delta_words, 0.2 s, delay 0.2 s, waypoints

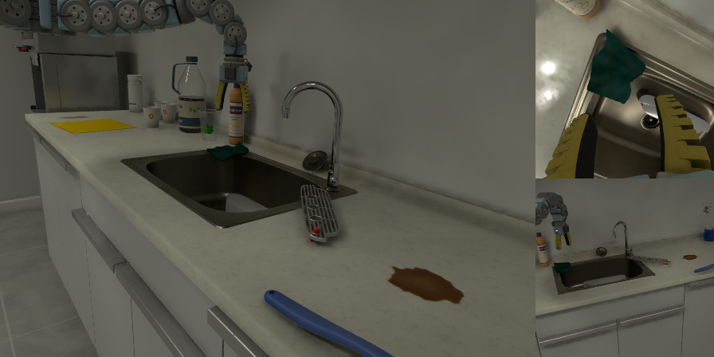R -102 160 1224, 0 100 0, 98 0 -19, 69. Base. Camera 467, 2 30 95, 100 -5 0

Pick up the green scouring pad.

R left 12 down 21 away 28 ccw 4 close 3 B500500500
